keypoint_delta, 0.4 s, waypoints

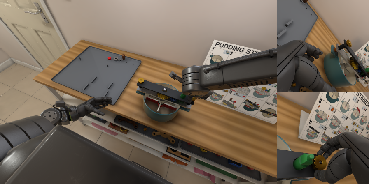R 229 431 283, 0 100 -1, 83 0 55, 26, tips 7 20 104, 21 59 105, 6 59 105, -8 34 49, -18 34 44. L -139 464 260, 99 3 -12, -10 -36 -93, 81, tips 13 10 103, 18 -89 104, 3 -90 105, -11 -90 102, -24 -88 86. Base. Camera 589, 0 81 59, 100 0 0

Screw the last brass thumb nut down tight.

R500501499528499488470499513t505504500i499497500m499498500r500500507l501499506 L500499499501502501501501501 B500500500
